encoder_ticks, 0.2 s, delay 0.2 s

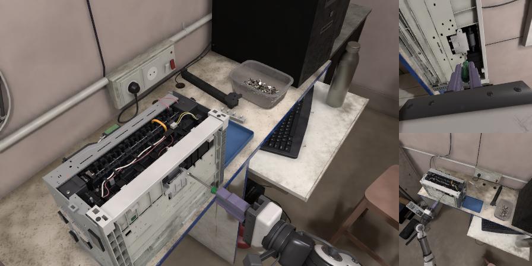R joints 90 9 -125 125 -56 -52 142, 748 150 946, 100 -10 -1, 1 -1 100, 15. Torso joints 681. Camera 543 493 1521, 44 -57 -70, -80 -60 -1
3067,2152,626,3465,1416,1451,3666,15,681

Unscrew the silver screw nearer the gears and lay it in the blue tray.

3063,2144,637,3461,1420,1458,3660,0,681
